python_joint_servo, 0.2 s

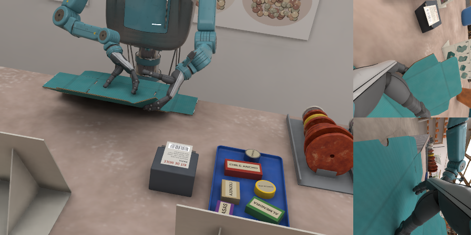R joints 31 24 -59 105 8 -44 -25, 483 -16 15, 67 -8 -74, 17 98 5, 96, tips 13 -14 122, 20 106 124, 4 106 126. L joints 38 7 -5 73 51 -61 91, 654 116 116, 37 -93 -2, -48 -21 85, 96, tips 15 12 123, 22 -107 123, 5 -109 125. Torso joints 296. Base. Camera 1910 323 747, -87 -6 -50, -14 98 12
right.servo_j([0.533, 0.417, -1.023, 1.836, 0.138, -0.776, -0.440])
right.gripper.move(0.096)
right.move_thumb(0.013, -0.014, 0.122)
right.move_index(0.020, 0.106, 0.124)
right.move_middle(0.004, 0.106, 0.126)
left.servo_j([0.655, 0.130, -0.084, 1.273, 0.898, -1.066, 1.581])
left.gripper.move(0.096)
left.move_thumb(0.015, 0.012, 0.123)
left.move_index(0.022, -0.107, 0.123)
left.move_middle(0.005, -0.109, 0.125)
torso.move(0.296)
base.move(0.000, 0.000, 0.000)

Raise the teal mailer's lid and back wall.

right.servo_j([0.532, 0.418, -1.026, 1.819, 0.143, -0.770, -0.441])
right.move_thumb(0.018, -0.011, 0.123)
right.move_index(0.024, 0.106, 0.124)
right.move_middle(0.005, 0.106, 0.126)
left.servo_j([0.563, 0.205, -0.160, 1.405, 0.998, -0.957, 1.494])
left.move_index(0.020, -0.100, 0.125)
left.move_middle(0.004, -0.106, 0.126)
